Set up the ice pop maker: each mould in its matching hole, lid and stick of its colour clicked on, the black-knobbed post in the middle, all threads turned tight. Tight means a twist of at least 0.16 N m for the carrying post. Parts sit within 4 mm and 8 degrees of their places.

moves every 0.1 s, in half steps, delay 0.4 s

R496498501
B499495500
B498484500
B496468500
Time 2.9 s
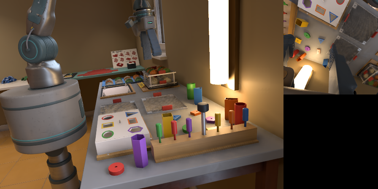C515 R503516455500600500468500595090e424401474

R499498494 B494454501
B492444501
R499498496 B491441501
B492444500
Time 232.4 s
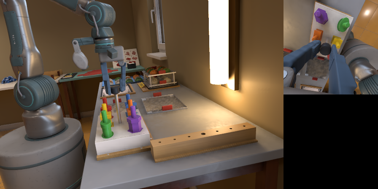C515 R466538419498600501400498491030e387433446

R510498511500618498500
R511498508500616498500
R513498504500616498500
R512498502500616498500
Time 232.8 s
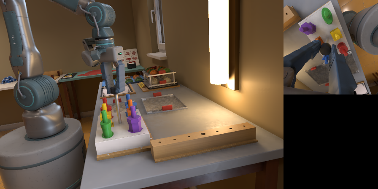C515 R467538422499600502425498567030e386433446

R514498498500618498500
R512498496500618498500
R511498492498618498500
R509498491498616498500
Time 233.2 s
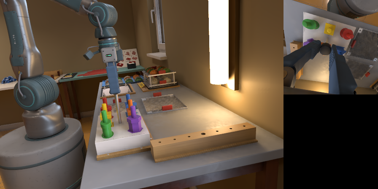C515 R470538423500600502498498600030e387433446

R506498487498616500500
R504498487498616500500
R500498486498618500500
R498498484498618500500
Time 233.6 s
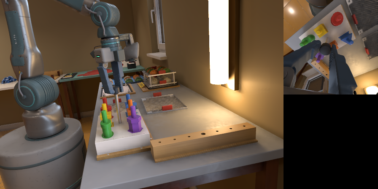C515 R472538422502600500573498569030e389433445

R494498487498618500500
R490498487498618502500
R488498488498616502500
R486498490500616502500
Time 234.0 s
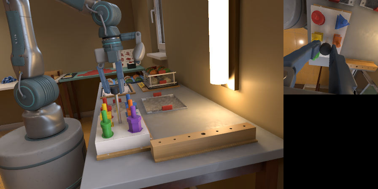C515 R473538419502600499600498493030e391433445

R485498494500608500500
R485498496500592500500
R490498500500564502500
R494498499500532502500
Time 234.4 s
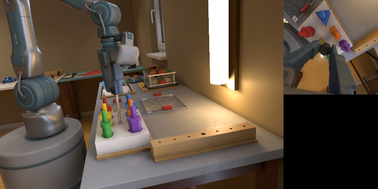C515 R472538416500600497563498422030e391433444

R498498500
hold
hold
R498498500500502500517
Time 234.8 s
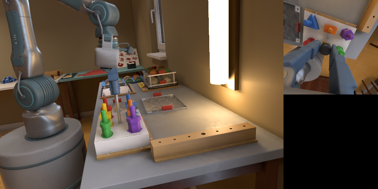C515 R470538416499600498512498401030e390433445

hold
hold
hold
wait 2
R498492498
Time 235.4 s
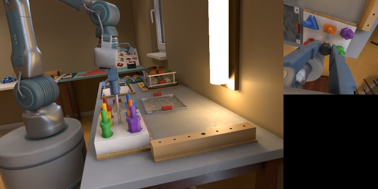C515 R470538416498600498511498401033e391433445

R497480494
R499462494
R499442496
R498428500
R496422501
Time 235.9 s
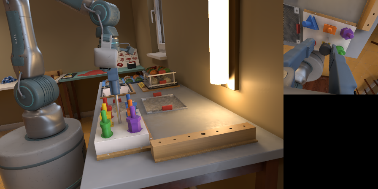C515 R470538416498600498510498401047e391433445

R498432502
R498450500
R498472500
hold
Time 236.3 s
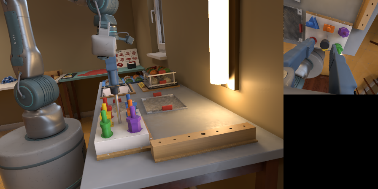C515 R470528415498600498510498401047e387433446

hold
hold
hold
hold
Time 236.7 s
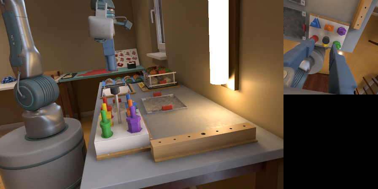C515 R470517415498600498510498401047e384433447

hold
hold
hold
hold
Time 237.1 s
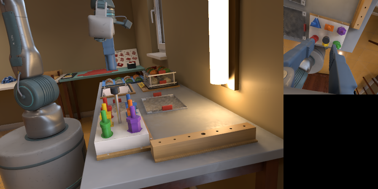C515 R470517415498600498510498401047e384433447

hold
hold
hold
hold
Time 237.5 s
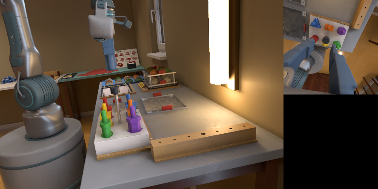C515 R470517415498600498510498401047e384433447

done
